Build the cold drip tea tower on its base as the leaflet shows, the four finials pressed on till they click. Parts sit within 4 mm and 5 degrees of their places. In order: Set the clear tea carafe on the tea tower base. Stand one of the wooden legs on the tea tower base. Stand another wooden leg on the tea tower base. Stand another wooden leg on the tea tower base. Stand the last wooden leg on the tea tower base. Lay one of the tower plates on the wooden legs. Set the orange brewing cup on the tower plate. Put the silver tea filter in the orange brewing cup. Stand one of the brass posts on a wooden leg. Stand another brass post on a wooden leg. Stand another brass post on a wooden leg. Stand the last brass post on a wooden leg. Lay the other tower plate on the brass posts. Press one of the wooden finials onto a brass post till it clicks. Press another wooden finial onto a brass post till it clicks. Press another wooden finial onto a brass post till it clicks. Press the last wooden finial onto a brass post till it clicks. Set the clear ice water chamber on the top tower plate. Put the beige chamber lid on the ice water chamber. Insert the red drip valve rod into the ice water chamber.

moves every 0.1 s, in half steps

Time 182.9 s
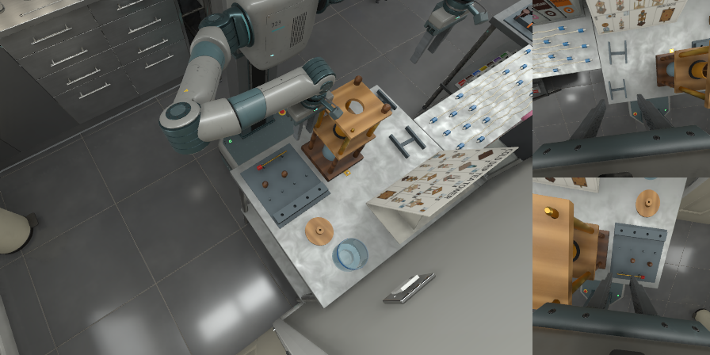C568 R530714373500600501417500444040e452651341 L632689438500600500417500444073e664645512

R461638471e457588489
R464640471e457588492
R463640470e459588496
R466638473e462584498
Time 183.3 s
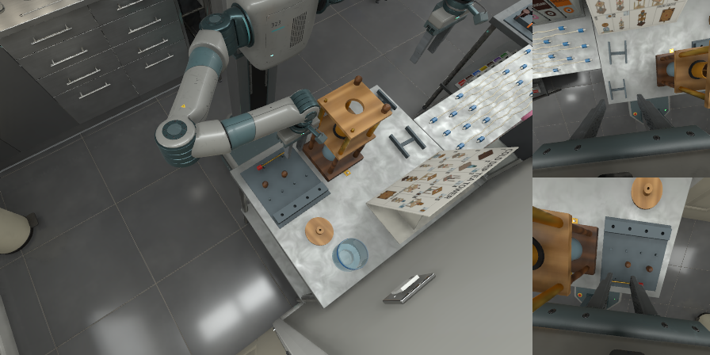C568 R525737368500600501417500444040e445665339 L632688438500600500417500444073e664645512

R470628476e470574501
R475614483
R485586490
R491560495
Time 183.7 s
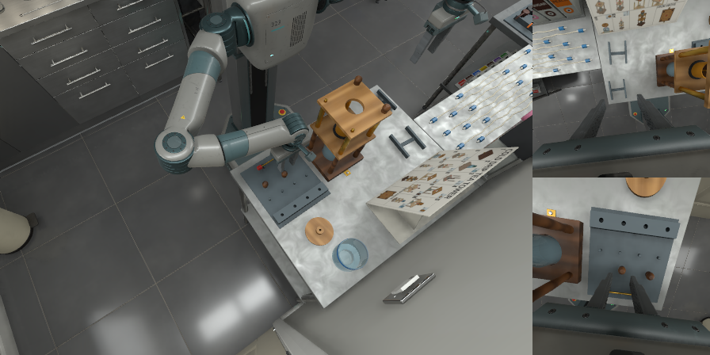C568 R521756365500600501417500444040e441676339 L632688438500600500417500444073e664645512

R496534499
R499518502
R499508502
hold
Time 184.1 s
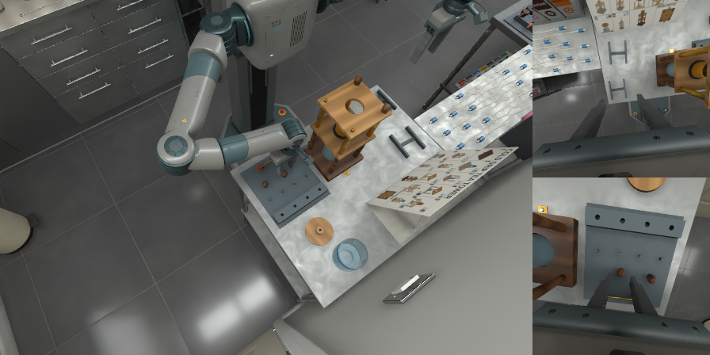C568 R520761365500600501417500444040e440679339 L632689438500600500417500444073e664645512

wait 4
R500498503
hold
hold
hold
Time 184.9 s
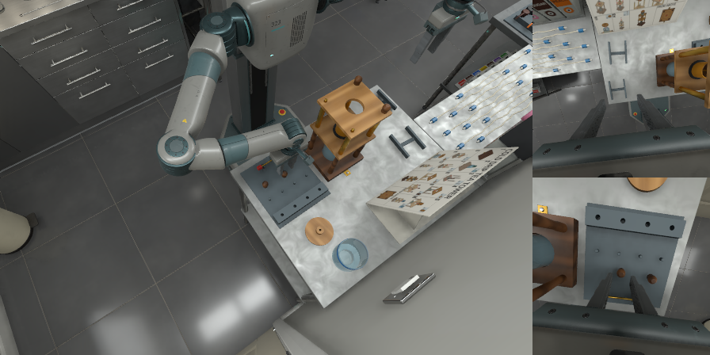C568 R520761365500600500417500444040e441679339 L632689438500600500417500444073e664645512

hold
R500512500
R503530500497500500500
R503552500
R502566501
